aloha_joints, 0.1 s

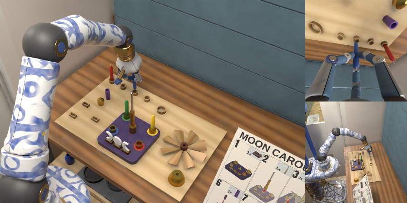R joints -24 36 -16 89 15 37 -71, 641 130 113, 33 7 -94, 27 95 17, 10, tips 0 -13 146, 11 6 147, -12 6 146. Torso joints 532. Camera -69 -437 921, 58 39 -72, 58 -81 3
[-0.418, 0.620, -0.279, 1.560, 0.267, 0.644, -1.240, 0.07, 0.000, -0.013, 0.146, 0.011, 0.006, 0.147, -0.012, 0.006, 0.146, 0.532]

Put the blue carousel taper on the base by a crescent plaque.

[-0.448, 0.502, -0.303, 1.669, 0.234, 0.669, -1.218, 0.00, 0.000, -0.005, 0.142, 0.001, -0.001, 0.141, -0.003, 0.002, 0.141, 0.532]
